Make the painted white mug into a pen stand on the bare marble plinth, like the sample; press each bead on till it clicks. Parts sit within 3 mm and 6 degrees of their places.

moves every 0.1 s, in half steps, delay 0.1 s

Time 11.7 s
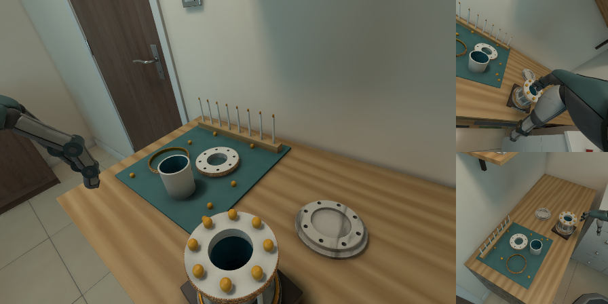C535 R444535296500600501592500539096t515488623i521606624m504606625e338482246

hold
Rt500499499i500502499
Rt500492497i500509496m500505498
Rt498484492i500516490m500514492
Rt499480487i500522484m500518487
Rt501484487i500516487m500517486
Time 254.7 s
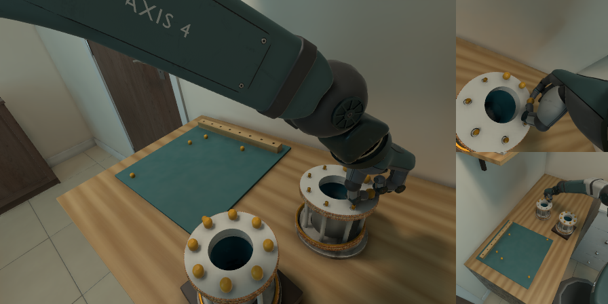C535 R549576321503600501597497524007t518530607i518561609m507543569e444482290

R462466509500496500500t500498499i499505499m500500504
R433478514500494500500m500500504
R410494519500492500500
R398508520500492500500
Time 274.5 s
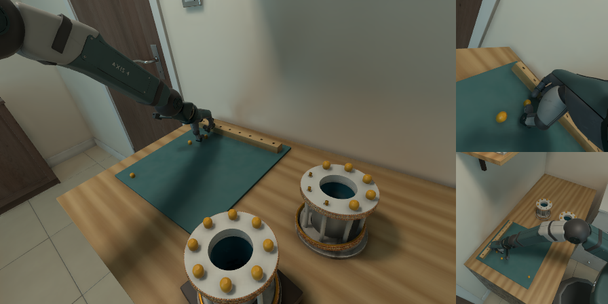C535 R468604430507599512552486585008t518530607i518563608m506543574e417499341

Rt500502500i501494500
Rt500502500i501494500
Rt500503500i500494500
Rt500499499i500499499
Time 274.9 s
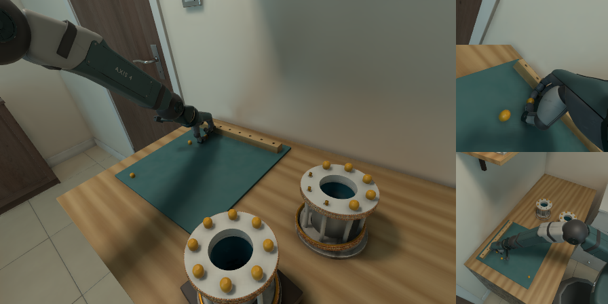C535 R468605430507599512552486585004t518532607i519558609m506543574e418499341

Rt500501499i500498498m500501498
Rm500500497
Rt500503499i500497499
R501494499m500500497
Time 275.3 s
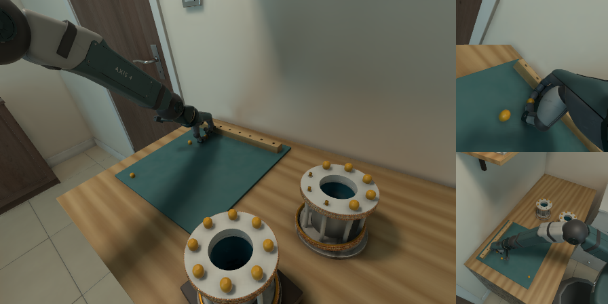C535 R468605430507599512552486585003t518532606i518557608m506544572e418499341

R504476493
R510456482500502500500
R528446457500506500500
R546446435500512500500
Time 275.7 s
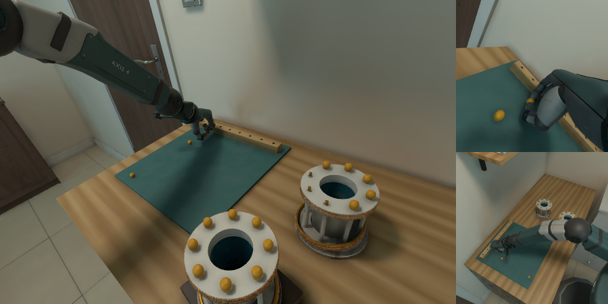C535 R469600429507599512552486584002t518533606i518557608m506544569e417495339

R556452422500514500500
R560460415500516500500
R562466411500516500500
R563468410500518500500
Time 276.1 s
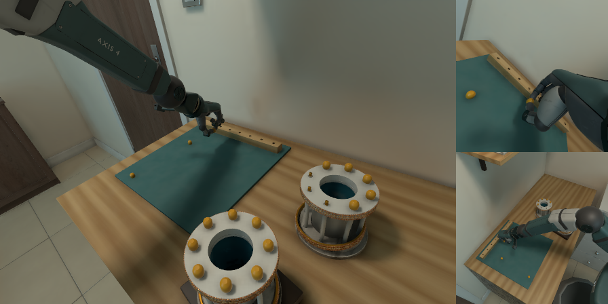C535 R479590413509599511560486578002t518533606i518557608m506544569e420484329

R563468410499518501500
R563470410499518501500
R563470410499518499500
R563470410499518499500
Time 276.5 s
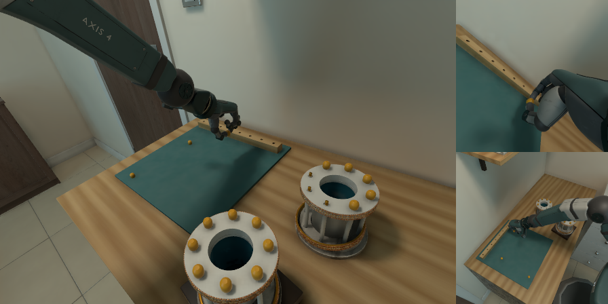C535 R492583394510599510570486570002t518533606i518557608m506544569e423476319

R563468410499518501500
R563468410499518501500
R565470408500518500500
R565470408500518500500
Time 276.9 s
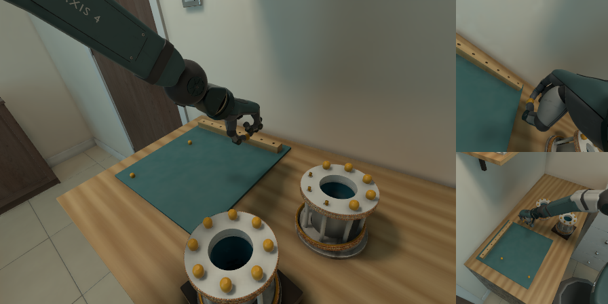C535 R505576374511599508579486559002t518533606i518557608m506544569e425471309

R563468410500518500500
R563468410500518500500
R560474410500518500500
R559480414500518500500
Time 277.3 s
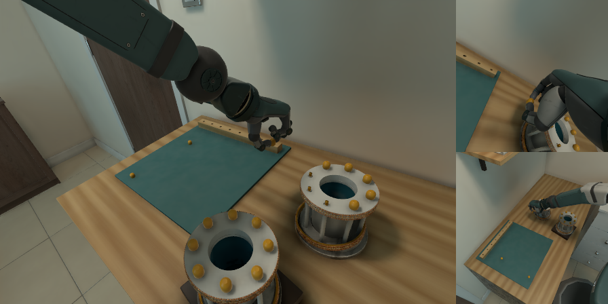C535 R517570355512599507587486548002t518533606i518557608m506544569e427468301

R551494424500516500500
R541506439499512499500
R526516461499506499500
R513520479500504500500
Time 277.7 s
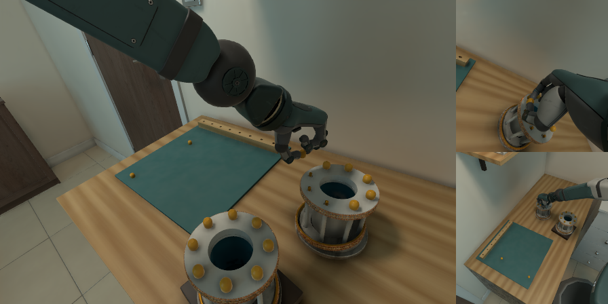C535 R528568339513599506592486537002t518533606i518557608m506544569e430468295

R504516490500502500500
hold
R501500499
hold
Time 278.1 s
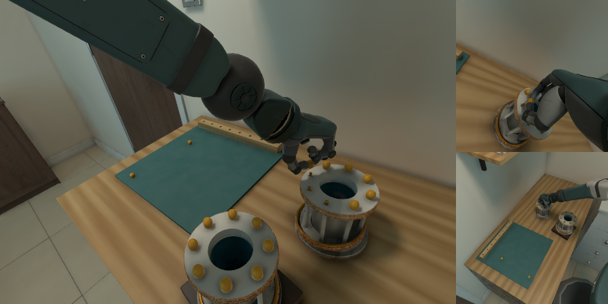C535 R529571337513599505592486536002t518533606i518557608m506544569e432470295

R500500500
hold
R500502500
R503512503
R504520504499500501500
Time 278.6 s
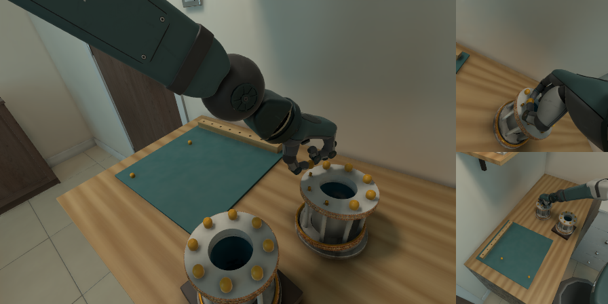C535 R530571337513599505592486536002t518533606i518557608m506544569e432470295

R503518506
R501512504499500501500
R501508501
R500508500500500500500
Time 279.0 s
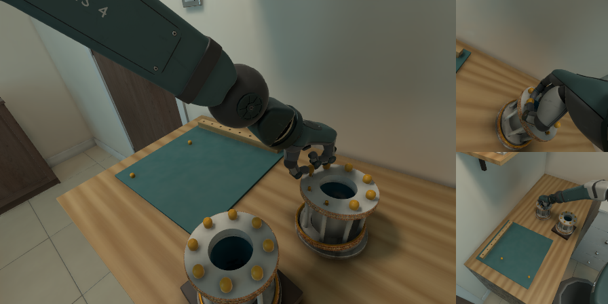C535 R530575338512599505592487536002t518533606i518557608m506544569e434472296

R500510500
R500512500
R500508500
hold
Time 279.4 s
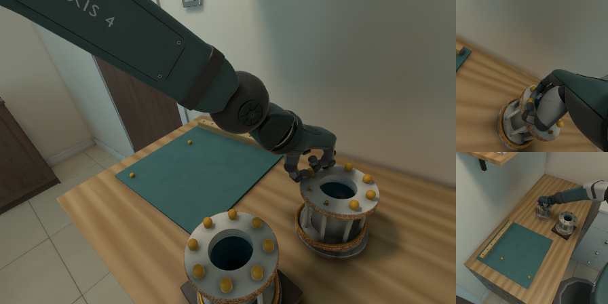C535 R530577338512599505592487536002t518533606i518557608m506544569e435473296

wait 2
Rm500500499
Rt500501500i500498499
R500498500t500499500i500501500m500500501
R500496500t500497500i500502500m500500501
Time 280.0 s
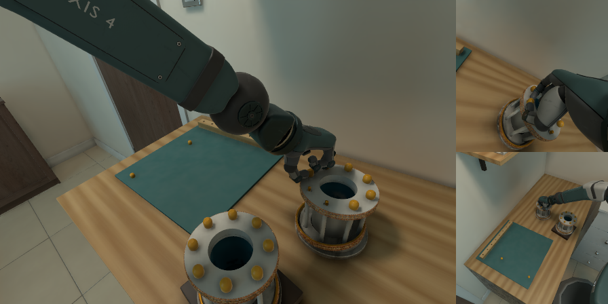C535 R530577338512599505592487536002t518533607i518557608m506544568e435473296

R500494500t500495501i500504500
R499480501t499491500i498511499m500500501
R493466507500498500500t500496500i499509499m500500502
R475466526499494501500t500499499i499505499m500500504
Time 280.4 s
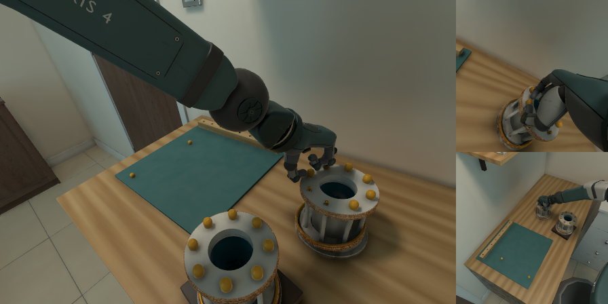C535 R530575338512599505592487536011t517527607i518563608m506543569e434472296

R458478546499490501500
R443496562499486501500m500500503
R433510572500484503500
R429518579500482503500
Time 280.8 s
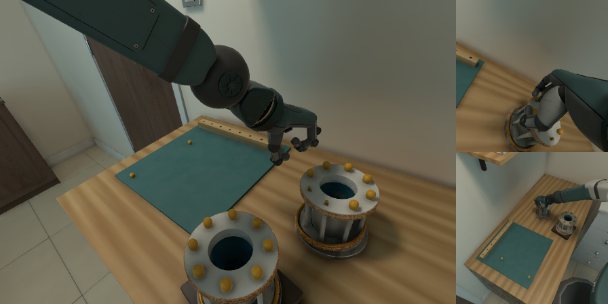C535 R520571348511599505589488545015t517526606i517568608m506543574e428468299

R429522579500482503500
R427524577500482503500
R427524577499482501500
R427524580499480501500
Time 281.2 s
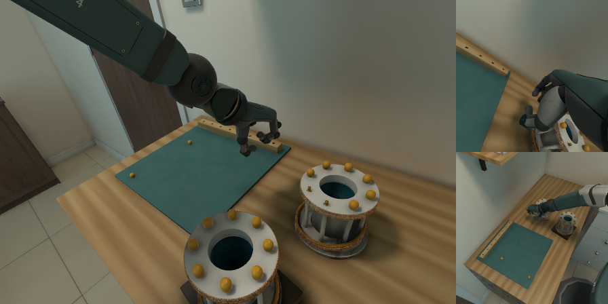C535 R507575363509599505583490554015t517526606i517568608m506543574e425468305

R427526580498480504500
R427526580498482504500
R426526579500482503500
R426524579499482501500
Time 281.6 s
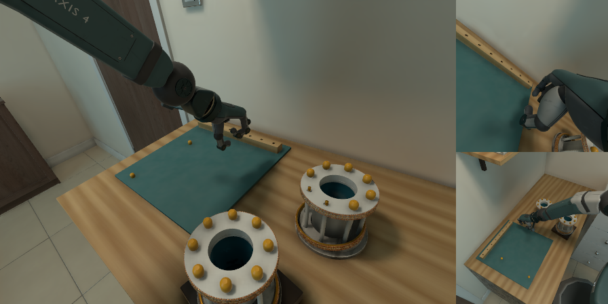C535 R492580380506600505575492566015t517526606i517568608m506543574e421470313

R426524579499480501500
R429524579499482501500
R427526577499482501500
R426524579499482501500
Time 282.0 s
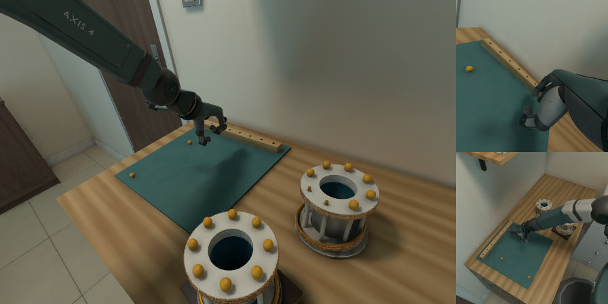C535 R476586398504600504563494577015t517526606i517568608m506543574e417475324

R427526577499482501500
R430530575499484501500
R436534569499486501500
R448536555499488501500
